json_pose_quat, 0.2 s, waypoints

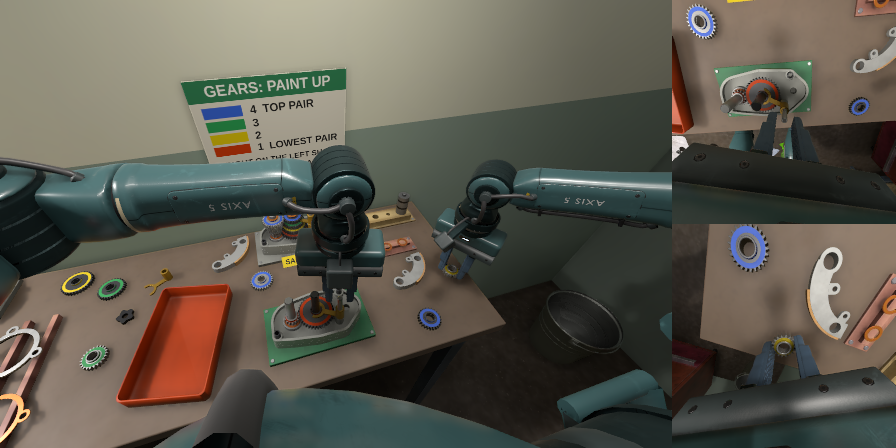R 385 -350 34, 0 1 -100, 82 57 0, 28. L 341 -95 118, 0 0 -100, -29 -96 0, 21. Base. Camera 109 -23 497, 70 -20 -69, -27 -96 0
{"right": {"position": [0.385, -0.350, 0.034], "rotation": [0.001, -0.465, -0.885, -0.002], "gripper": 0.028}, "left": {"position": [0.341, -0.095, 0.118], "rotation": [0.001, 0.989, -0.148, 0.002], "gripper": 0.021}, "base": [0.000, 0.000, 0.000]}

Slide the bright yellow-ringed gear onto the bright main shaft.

{"right": {"position": [0.386, -0.334, 0.079], "rotation": [0.000, -0.469, -0.883, 0.002], "gripper": 0.000}, "left": {"position": [0.353, -0.070, 0.133], "rotation": [0.001, 0.977, -0.213, -0.003]}}
